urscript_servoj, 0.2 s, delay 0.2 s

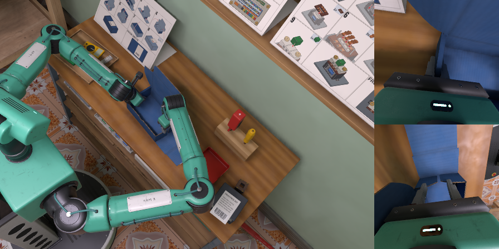R joints 99 33 -101 100 -84 82 -25, 584 -125 77, 1 1 -100, -100 0 -1, 52. L joints 77 33 -89 114 45 -84 83, 599 87 22, 55 0 -83, -1 -100 0, 10. Torso joints 539. Base. Camera 79 -548 1446, 37 25 -89, 75 -65 13
servoj([1.7235, 0.5829, -1.7596, 1.7405, -1.4644, 1.4300, -0.4303]) # right
rq_move(135) # right
servoj([1.3487, 0.5719, -1.5469, 1.9884, 0.7804, -1.4706, 1.4426]) # left
rq_move(232) # left
set_torso([0.539])
set_base([0.000, 0.000, 0.0000])

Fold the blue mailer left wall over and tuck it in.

servoj([1.7055, 0.5785, -1.7737, 1.7334, -1.4690, 1.4243, -0.4334]) # right
rq_move(131) # right
servoj([1.3185, 0.5706, -1.5849, 1.9845, 0.6843, -1.4375, 1.4737]) # left
rq_move(198) # left
set_torso([0.535])
set_base([0.000, 0.000, -0.0005])
